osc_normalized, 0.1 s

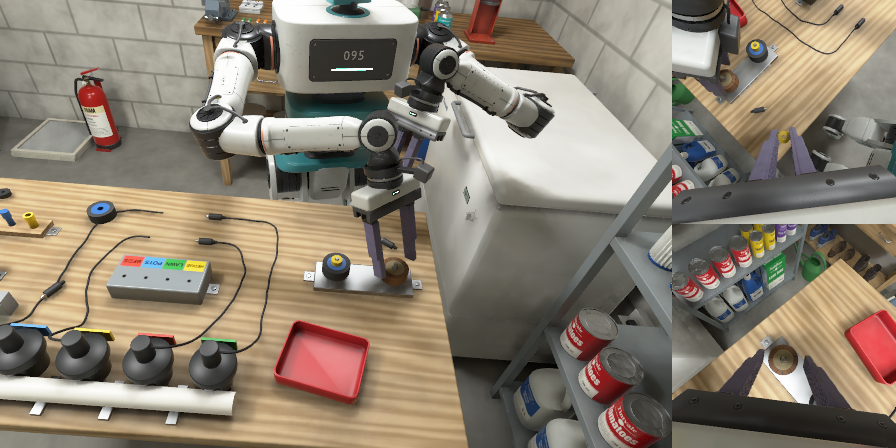R 566 -3 65, 35 16 -93, 41 -91 0, 72. L 365 53 112, 20 -28 -94, -82 -57 0, 21. Base. Camera 1045 -279 647, -70 22 -68, 23 97 7

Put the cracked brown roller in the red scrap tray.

[0.001, 0.001, -0.025, 0.000, 0.000, 0.000, -0.13, 0.000, 0.000, 0.000, 0.000, 0.000, 0.000, 1.00, 0.000, 0.000, 0.000]
